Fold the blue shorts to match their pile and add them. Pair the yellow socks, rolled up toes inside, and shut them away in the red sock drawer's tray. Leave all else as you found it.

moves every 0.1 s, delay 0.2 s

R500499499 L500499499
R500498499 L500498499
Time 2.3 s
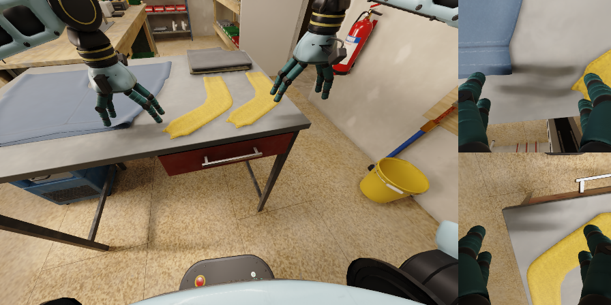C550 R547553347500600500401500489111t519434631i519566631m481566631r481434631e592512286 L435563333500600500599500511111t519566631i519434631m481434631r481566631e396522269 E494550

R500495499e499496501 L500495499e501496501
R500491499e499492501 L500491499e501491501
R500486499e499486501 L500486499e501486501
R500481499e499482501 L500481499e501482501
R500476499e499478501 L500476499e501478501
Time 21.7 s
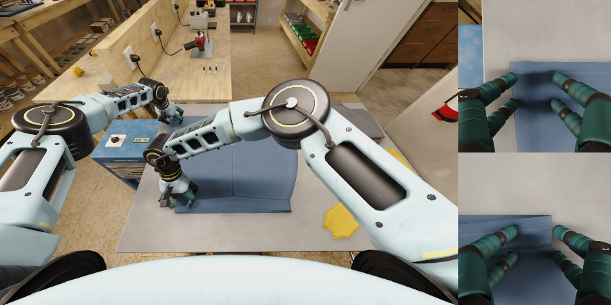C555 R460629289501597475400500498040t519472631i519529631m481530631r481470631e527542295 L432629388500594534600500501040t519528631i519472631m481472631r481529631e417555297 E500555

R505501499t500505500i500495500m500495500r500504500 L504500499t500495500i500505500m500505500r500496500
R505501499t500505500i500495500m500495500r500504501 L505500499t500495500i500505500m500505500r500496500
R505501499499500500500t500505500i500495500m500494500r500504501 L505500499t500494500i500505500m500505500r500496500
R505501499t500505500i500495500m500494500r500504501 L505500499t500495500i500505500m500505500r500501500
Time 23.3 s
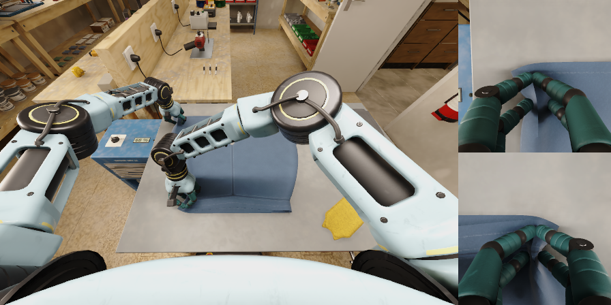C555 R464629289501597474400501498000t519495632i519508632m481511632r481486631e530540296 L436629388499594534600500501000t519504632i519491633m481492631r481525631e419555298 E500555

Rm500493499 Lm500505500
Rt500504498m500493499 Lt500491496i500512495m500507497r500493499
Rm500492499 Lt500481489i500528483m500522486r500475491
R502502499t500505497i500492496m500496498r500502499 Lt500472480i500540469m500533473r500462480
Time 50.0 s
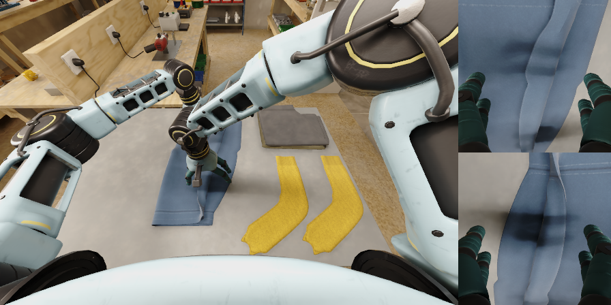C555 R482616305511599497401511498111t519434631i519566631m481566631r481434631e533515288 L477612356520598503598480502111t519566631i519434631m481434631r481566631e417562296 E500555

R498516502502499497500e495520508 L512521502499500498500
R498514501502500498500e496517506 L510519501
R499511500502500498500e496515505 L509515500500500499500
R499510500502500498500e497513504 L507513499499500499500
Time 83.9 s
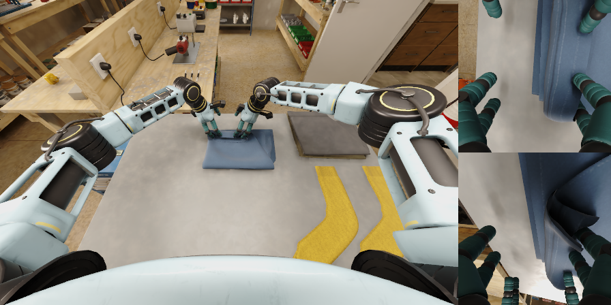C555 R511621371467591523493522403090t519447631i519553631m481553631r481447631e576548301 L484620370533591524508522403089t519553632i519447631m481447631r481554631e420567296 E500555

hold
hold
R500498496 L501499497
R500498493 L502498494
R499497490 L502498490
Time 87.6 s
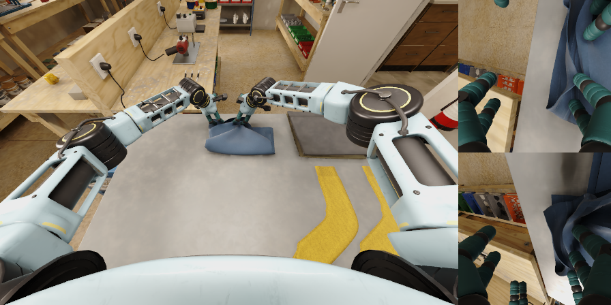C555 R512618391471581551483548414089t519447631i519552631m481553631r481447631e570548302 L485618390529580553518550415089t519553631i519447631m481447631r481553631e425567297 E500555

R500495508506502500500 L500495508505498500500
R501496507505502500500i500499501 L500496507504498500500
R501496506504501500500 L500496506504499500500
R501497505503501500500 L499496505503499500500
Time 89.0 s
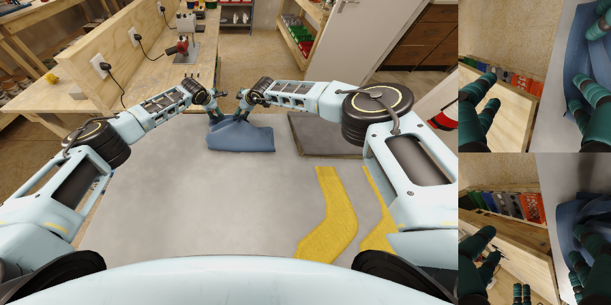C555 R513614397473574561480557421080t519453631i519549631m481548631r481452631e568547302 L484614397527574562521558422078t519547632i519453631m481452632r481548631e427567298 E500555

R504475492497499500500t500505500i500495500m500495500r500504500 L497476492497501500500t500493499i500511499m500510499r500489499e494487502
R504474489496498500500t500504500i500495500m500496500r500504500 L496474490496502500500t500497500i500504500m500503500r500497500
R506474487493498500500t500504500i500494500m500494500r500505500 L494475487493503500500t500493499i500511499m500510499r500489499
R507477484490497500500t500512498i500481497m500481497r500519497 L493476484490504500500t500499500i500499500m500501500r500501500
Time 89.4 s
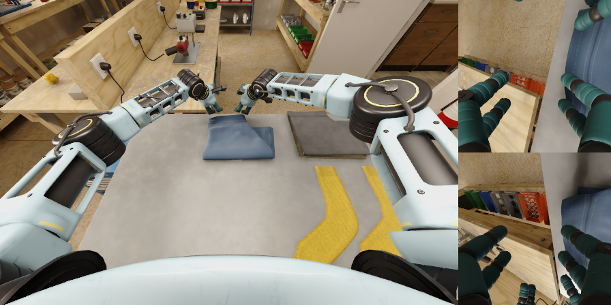C555 R513608396472576558481555419061t519461631i519538631m481538631r481462631e570544302 L483608395527575560521556420058t519537631i519463631m481462631r481537631e425564298 E500555

R509479481487496500500t500504499i500494499m500494499r500506499 L491478481487504500500r500501500
R511480478486494500500t500498500i500504500m500505500r500497500 L490479478486505500500m500497500
R512480474485494500500t500494501 L488481475485506500500
R514482472484494500500m500507501 L487482472484506500500
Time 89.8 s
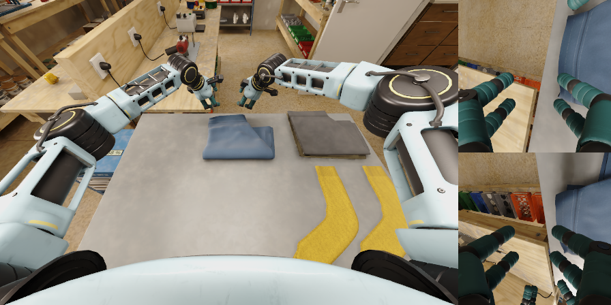C555 R516599390470583548484545412041t519470630i519527630m481527630r481472630e576539300 L480598389530582549517546413052t519535631i519466631m481466631r481534631e421558298 E500555

R515484470484494500500 L486485471484506500500
R514488470485494500500 L486488470485505500500
R514491472487495500500 L486491472487505500500
R513494474488496500500e508495496 L488494474488504500500
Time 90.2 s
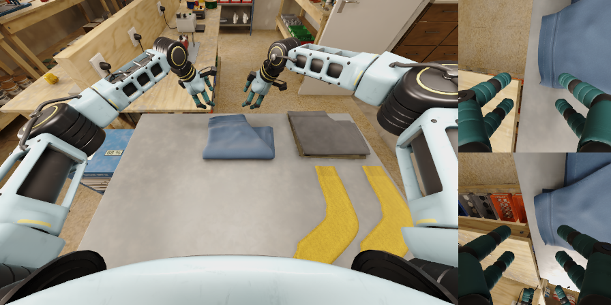C555 R520594382468589532490531405054t519465631i519535631m481535631r481465631e579537299 L477593381532588534512531406054t519535631i519465631m481465631r481535631e419556298 E500555

R511496477490497500500 L489496477490504500500
R510497480492497500500 L491497480491503500500
R509499483493497500500 L492498483493503500500
R507499486494498500500 L493499486495502500500
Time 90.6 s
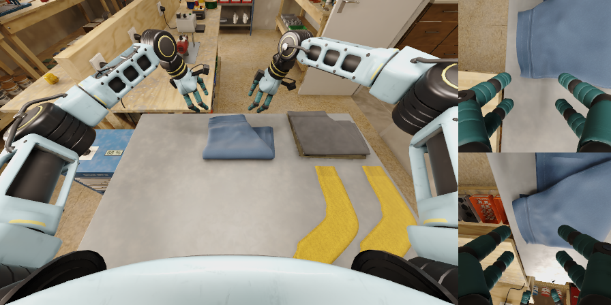C555 R525592373466592518495517402054t519464631i519535631m481536631r481465631e584535297 L472591372534592519507518402054t519535631i519465631m481465631r481535631e415555296 E500555

R505499491 L496500490
R502499494 L498500495498500500500
hold
hold
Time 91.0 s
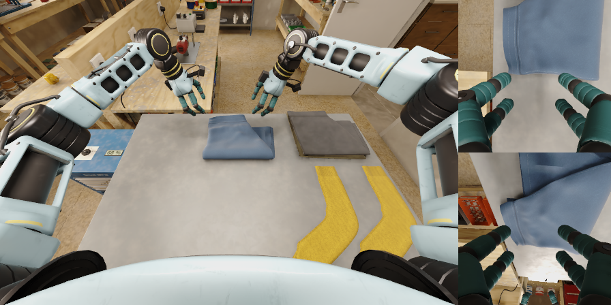C555 R528591368466594510497510401054t519464631i519535631m481536631r481465631e586535296 L470591367534593512504512401054t519535631i519465631m481465631r481535631e412555295 E500555

R500500499
R500500498 L500500497
R501502494500500499500 L502501493500500502500
R502504489500500498500 L505504489500500503500
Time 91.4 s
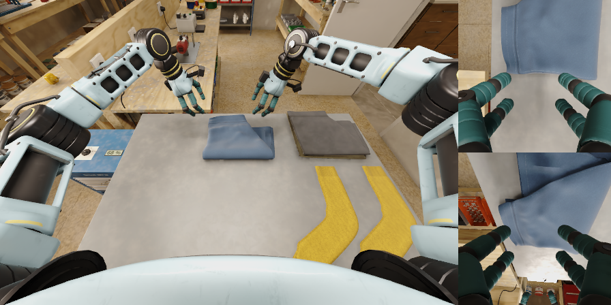C555 R528591367466594510497510401054t519464631i519535631m481536631r481465631e586535296 L470591366534593511504510401054t519535631i519465631m481465631r481535631e413555295 E500555

R503505484500500497500 L507506485500500504500e497500498
R504507481500500496500 L509507482500500504500e496499498
R504508479500500495500 L510509479500500505500
R504511477500500494500 L511511476500500505500
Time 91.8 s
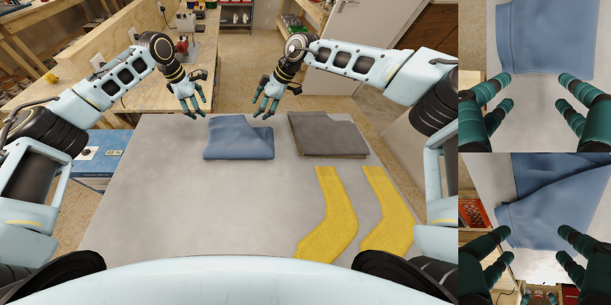C555 R528593364469594510497510401054t519464631i519535631m481536631r481465631e588535295 L471593363531594512504511401054t519535631i519465631m481465631r481535631e412556295 E500555

R504513474500500493500 L512513474500500506500
R505515471501500492500 L514515472500500508500
R505518469500500491500 L515518470500500509500
R505520469500499490500 L515521469500500510500
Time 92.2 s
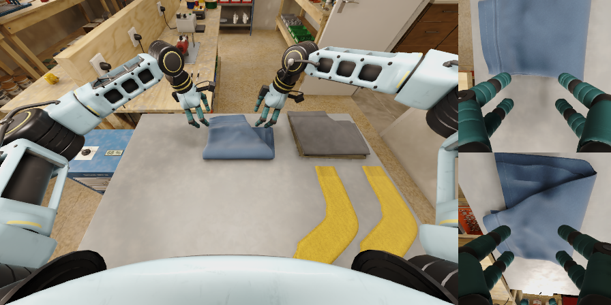C555 R530597356476596511498511401054t519464631i519535631m481536631r481465631e593533293 L475597355524596512504511401054t519535631i519465631m481465631r481535631e410556294 E500555

R505523470500499489500 L514524469500500511500
R504525471500500489500 L513526471500500511500
R502526474500500490500 L510527475500500510500
R500528477500500491500 L508528478500500509500
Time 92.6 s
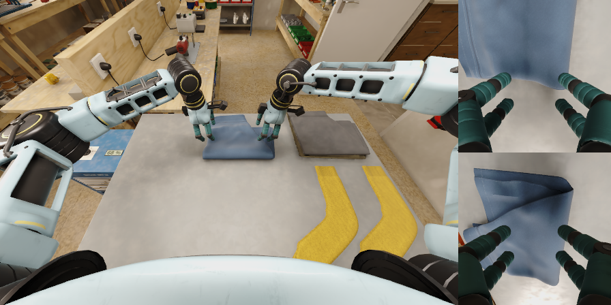C555 R532605346487599512500512401054t519464631i519535631m481536631r481465631e595531291 L480605345512599512502512401054t519535631i519465631m481465631r481535631e411558294 E500555

R499530481500500494500e492503506 L506529481
R499530485e493506506 L505530484500500503500
R500527490500500498500 L503528489
R500524494 L501525494500500501500
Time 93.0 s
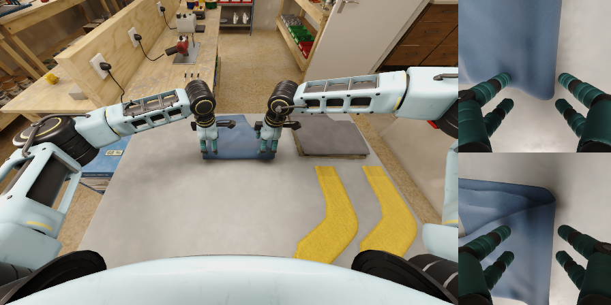C555 R532615338497599512501512401054t519464631i519535631m481536631r481465631e593532292 L483615338502599512501512401054t519535631i519465631m481465631r481535631e414561295 E500555

R500521496 L500521497
R499518498 L500518499e503505500
R500515498 L500514499e502503500
R500512499 L499512499
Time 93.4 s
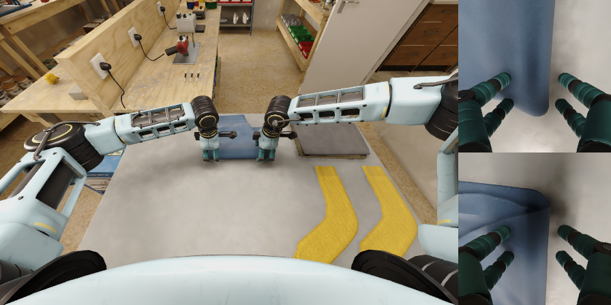C555 R533624336498599512501512401054t519464631i519535631m481536631r481465631e592534293 L484624336501599512501512401054t519535631i519465631m481465631r481535631e415565295 E500555

R500509499 L499509499
R500508499 L499508499
R500506499 L500506499
R500505499 L500505499
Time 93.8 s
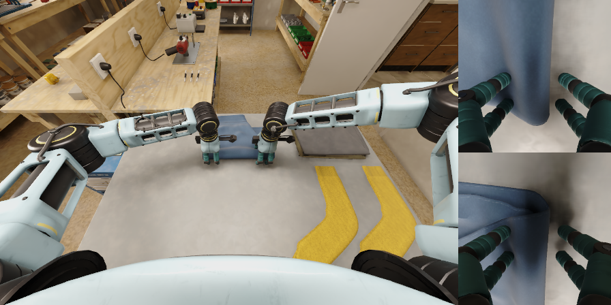C555 R533628336498599512501512401054t519464631i519535631m481536631r481465631e591537294 L484628336501599512501512401054t519535631i519465631m481465631r481535631e415566294 E500555

L500503499
hold
hold
hold
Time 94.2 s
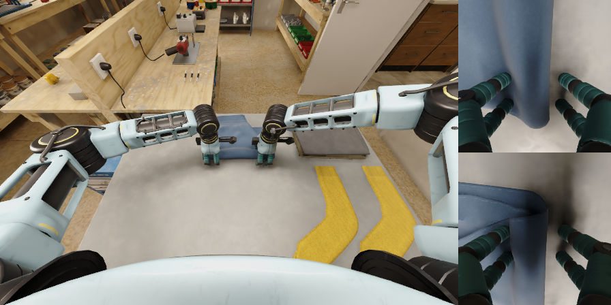C555 R533630337498599512501512401054t519464631i519535631m481536631r481465631e591538295 L484630336501599512501512401054t519535631i519465631m481465631r481535631e415567294 E500555

hold
hold
L500500500m500499500
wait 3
R500501499t500505500i500495500m500495500r500505500 L500501499t500495500i500505500m500505500r500495500
hold
R500502500t500505500i500495500m500495500r500505500 L500501500t500495500i500505500m500505500r500495500
R500501501t500505500i500495500m500495500r500505500 L500501502t500495500i500505500m500505500r500495500
R500501502t500505500i500495500m500495500r500505500 L500501502t500495500i500505500m500505500r500495500
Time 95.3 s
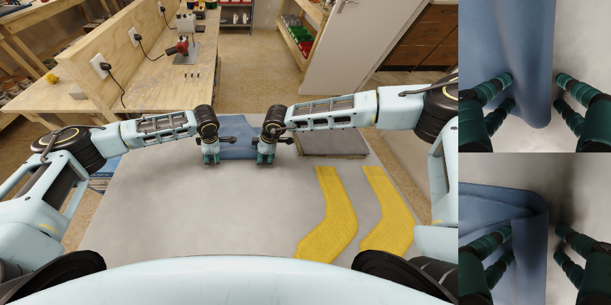C555 R533630337498599512501512401047t519468631i519531631m481532631r481467631e591538295 L484630336501599513501512401048t519531631i519467631m481468631r481532631e415567294 E500555

R500501502t500505500i500495500m500494500r500505500 L500501502t500495500i500505500m500505500r500495500
R500501502t500505500i500495500m500494500r500505500 L500501502t500495500i500505500m500505500r500495500
R500501502t500505500i500495500m500494500r500505500 L500501502t500495500i500505500m500505500r500495500
R500501502t500505500i500495500m500494500r500505500 L500501502t500495500i500505500m500505500r500495500
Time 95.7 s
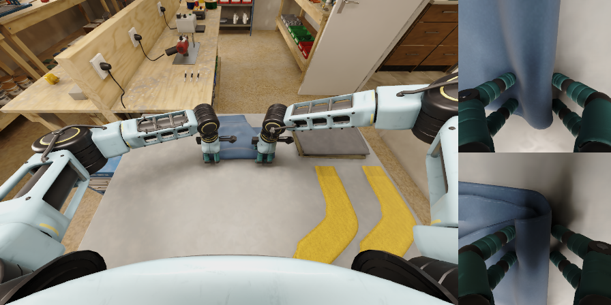C555 R533630338498599512501512401037t519473631i519527631m481526631r481470631e590538295 L484630337501599513501513401038t519526631i519471631m481471631r481527631e416567295 E500555

R500501502t500505500i500495500m500494500r500505500 L500501502t500495500i500505500m500505500r500495500
R500501502t500505500i500495500m500494500r500505500 L500502502t500495500i500505500m500505500r500495500
R500501502t500506500i500495500m500494500r500505500 L500502502t500495500i500505500m500505500r500495500
R500501502t500506500i500495500m500494500r500505500 L500502502t500495500i500505500m500505500r500495500
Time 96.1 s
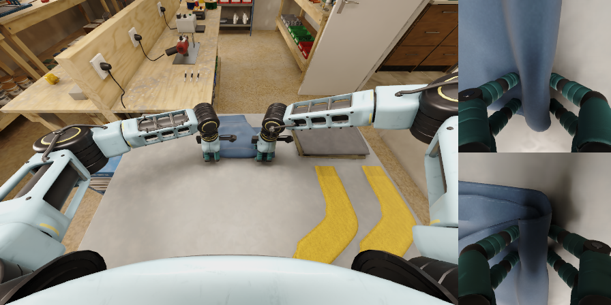C555 R532630339498599512501512401027t519478631i519521631m481520631r481473631e590538296 L484630339501599513501513401029t519520631i519474631m481475631r481522631e416567295 E500555

R500502503t500506500i500495500m500494500r500505500 L500502502t500494500i500505500m500506500r500495500
R501502503t500507499i500495500m500493499r500506500 L500502503t500494500i500505500m500506500r500494500
R501502503t500507499i500494500m500493499 L500502503t500493500i500505500m500506500r500494500
R500502503t500507500i500494500m500492499r500506500 L499502503t500498499i500506500m500507499r500493499
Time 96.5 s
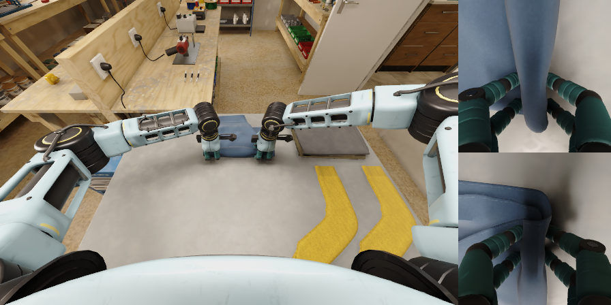C555 R532630340498599512501512401018t519483632i519517631m481516632r481477631e589539296 L484630340501599513501513401022t519516632i519477631m481479632r481518632e417567295 E500555

R500502503t500501499i500493499m500497499r500506499 L499503503m500507499r500492499
R500503503i500497499r500506500 L499503503i500507499m500507499r500492499
Rr500507499 Li500507499m500506499
Rt500503499i500495498m500494498r500503499 Lt500498499m500506499r500497498
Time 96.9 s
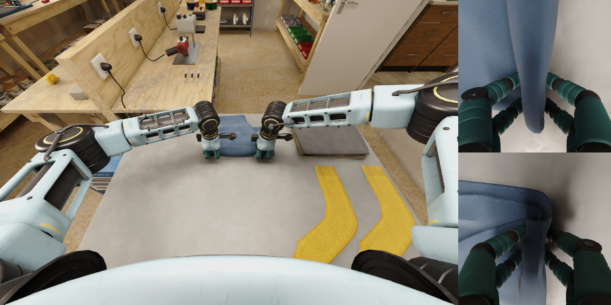C555 R532630341498599512501512401014t518485632i519516633m481515633r481479632e589539297 L484630341501599513501513401019t519516632i519480632m481483632r481515632e417567296 E500555

Rt500513495i500478490m500477490r500518492 Li500506499m500506499r500498498
R501502501t500523489i500464479m500463478r500533482 L500502501i500506499
R501500501t500527484i500459470m500457468r500540474 Lt500493498i500508497m500508497r500489496
Rt500524486i500464473m500464473r500534478 L499501500t500482493i500524489m500524488r500472487
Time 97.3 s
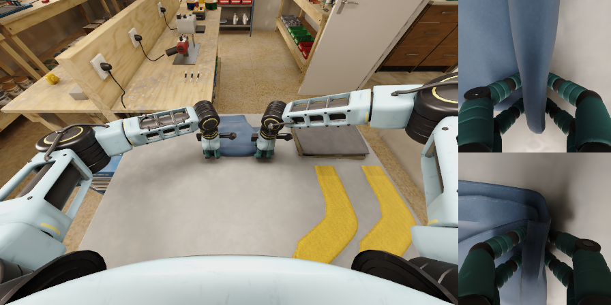C555 R532630341498599512501512401003t518490629i519509630m481510631r481485629e589539297 L484630341502599513501513401017t519516632i519483631m481485632r481516632e417567296 E500555

R500499500 L499500500t500473485i500536477m500536476r500460474
R500498500 L499499500t500474484i500537474m500538472r500460471
R500497500 L499500499i500535475
R501496501501500500500 L499498499t500477486m500537473
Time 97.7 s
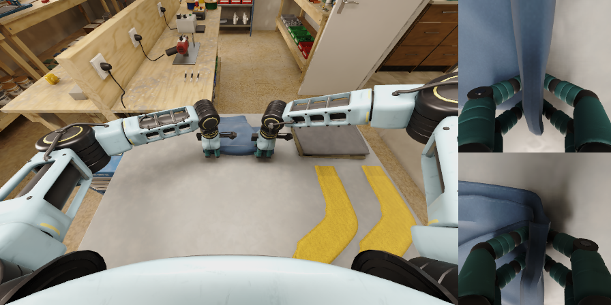C555 R532630341498599512501512401002t518490629i519509630m481507629r481488628e589539296 L484629341502599513501513401004t519510629i519489629m481489630r481509630e417567296 E500555

R501494501502500500500 L499496500501500500500
R500491502504500500500i500464473 L499492501503501500500
R500488503505500500500 L499489503505500500500
R500485505507500500500 L499485505507500500500
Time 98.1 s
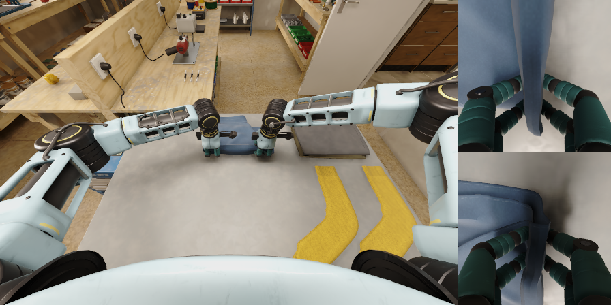C555 R533628341498599513501513401002t518490629i519508630m481507629r481488628e589538295 L484628341501599513501513401004t519510629i519489629m481490630r481508630e417567295 E500555

R500483507508500500500 L500483507508500500500
R500482508508500500500 L500482507508500500500
R500483508508501500500e500489497 L500483507508500500500
R500488505 L499488505506500500500
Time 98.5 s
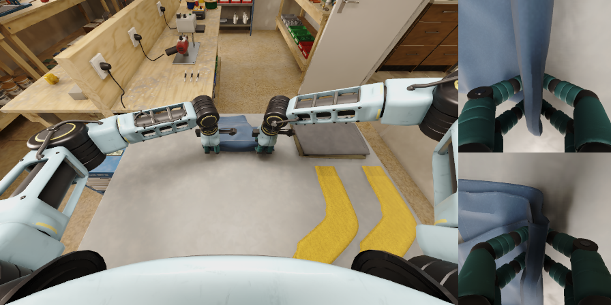C555 R532623344498598521501521402002t518490629i519508630m481506629r481488628e591535294 L484623343501598521501521402004t519510629i519489629m481490630r481508630e416565295 E500555

R500493502503500500500 L499493502
hold
Lr500464473
hold
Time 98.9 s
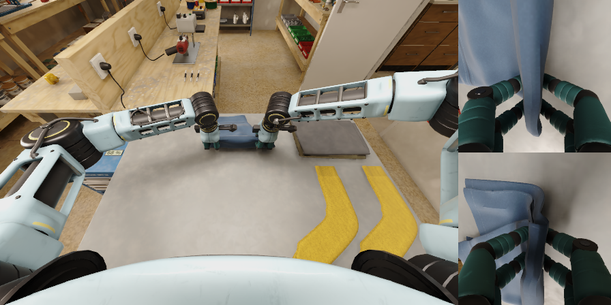C555 R532619346498596527501527404001t518490629i519508630m481506629r481488628e591532293 L484619345501596528501528404004t519510629i519489629m481489630r481508630e415563295 E500555

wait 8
R500495501501500500500 L500495501501500500500
R500491503502500500500 L500491503502500500500
R500486504503500500500 L500486505503500500500e501492502
R500484505504500500500 L499484506504500500500e500490502
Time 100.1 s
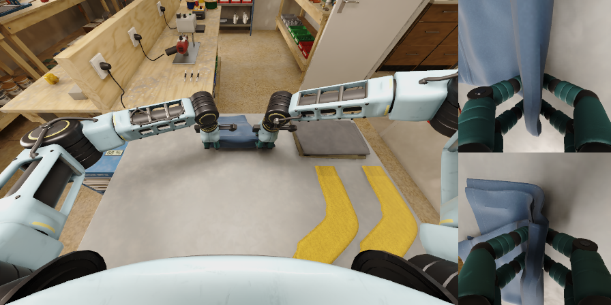C555 R532618346498596528501528404001t518490629i519508630m481506629r481488628e591532293 L484618346501596528501528404004t519510629i519489629m481489630r481508630e415563295 E500555

R500482507504500500500 L499482507504500500500
R500480509505500500500 L499480509505500500500
R500476511506501500500 L500477510505500500500
R500473512507501500500 L500473512506500500500
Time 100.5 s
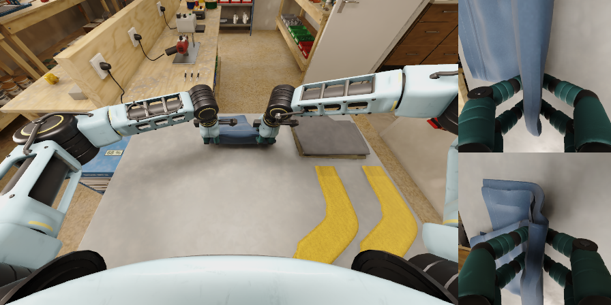C555 R532613349498595532501532405001t518490629i519508630m481506629r481488628e592530292 L484613348501595532501532405004t519510629i519489629m481489630r481508630e415560296 E500555

R500470514507500500500 L500470514507500500500
R500467516508500500500 L500467517508500500500
R500464519509500500500 L500464519509500500500
R500462522510500500500 L500461521510500500500
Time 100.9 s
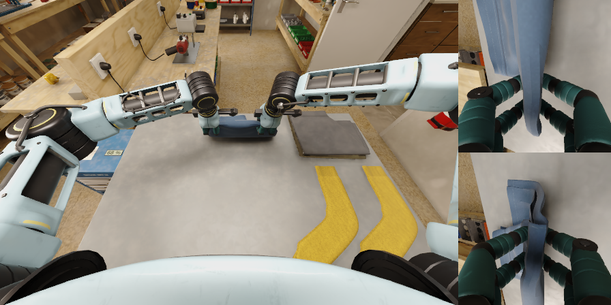C555 R532602354498592540500540408001t518490629i519508629m481506629r481488629e592526290 L484602354501592540501540408004t519509629i519489629m481489630r481508629e415555296 E500555

R500460524510500500500e495487497 L500459523511500500500
R500458525511500500500 L500458525511500500500
R502456527513501500500 L502456528513500500500e508482503
R504454530514501500500 L504454530514500500500m500538472e512480504
